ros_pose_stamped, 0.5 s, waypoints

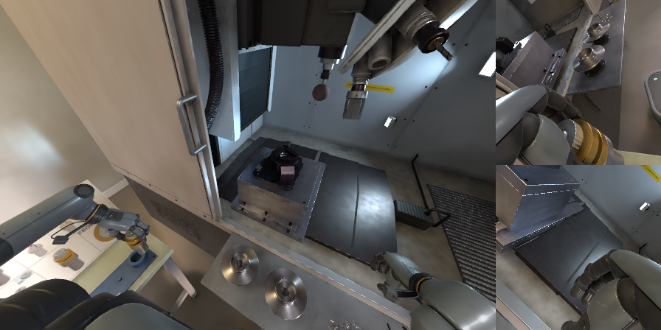R 410 -274 239, 1 -1 -100, 100 0 1, 30, tips 17 23 124, 26 70 125, 6 70 124, -15 71 121. L 264 528 196, 0 0 -100, -48 88 0, 44, tips 17 -16 123, 26 -76 125, 6 -75 125, -13 -42 57. Base. Head 20 40. Camera 131 32 795, 72 26 -64, 34 -94 0
right_pose: {position: {x: 0.4102, y: -0.2742, z: 0.2393}, orientation: {x: 0.707, y: 0.707, z: 0.000, w: 0.005}}
right_gripper: {position: 0.0303}
right_thumb: {thumb_x: 0.0170, thumb_y: 0.0234, thumb_z: 0.1236}
right_index: {index_x: 0.0256, index_y: 0.0702, index_z: 0.1245}
right_middle: {middle_x: 0.0056, middle_y: 0.0702, middle_z: 0.1245}
right_ring: {ring_x: -0.0147, ring_y: 0.0707, ring_z: 0.1212}
left_pose: {position: {x: 0.2638, y: 0.5281, z: 0.1962}, orientation: {x: 0.246, y: -0.969, z: 0.001, w: 0.003}}
left_gripper: {position: 0.0437}
left_thumb: {thumb_x: 0.0167, thumb_y: -0.0157, thumb_z: 0.1232}
left_index: {index_x: 0.0262, index_y: -0.0763, index_z: 0.1245}
left_middle: {middle_x: 0.0056, middle_y: -0.0754, middle_z: 0.1252}
left_ring: {ring_x: -0.0135, ring_y: -0.0422, ring_z: 0.0574}
base: {forward: 0.0000, left: 0.0000, turn_left: 0.000}
head: {pan: 0.351, tilt: 0.699}

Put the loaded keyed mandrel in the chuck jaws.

right_pose: {position: {x: 0.4096, y: -0.2762, z: 0.2389}, orientation: {x: 0.707, y: 0.707, z: 0.001, w: 0.004}}
right_gripper: {position: 0.0295}
right_thumb: {thumb_x: 0.0171, thumb_y: 0.0239, thumb_z: 0.1237}
right_index: {index_x: 0.0256, index_y: 0.0705, index_z: 0.1246}
right_middle: {middle_x: 0.0056, middle_y: 0.0697, middle_z: 0.1247}
right_ring: {ring_x: -0.0151, ring_y: 0.0711, ring_z: 0.1213}
left_pose: {position: {x: 0.3473, y: 0.3788, z: 0.2177}, orientation: {x: 0.516, y: -0.857, z: -0.002, w: 0.001}}
left_gripper: {position: 0.0290}
left_thumb: {thumb_x: 0.0194, thumb_y: -0.0448, thumb_z: 0.1160}
left_index: {index_x: 0.0252, index_y: -0.0609, index_z: 0.1213}
left_middle: {middle_x: 0.0056, middle_y: -0.0585, middle_z: 0.1192}
left_ring: {ring_x: -0.0133, ring_y: -0.0423, ring_z: 0.0582}
base: {forward: 0.0000, left: 0.0001, turn_left: 0.000}
head: {pan: 0.349, tilt: 0.698}
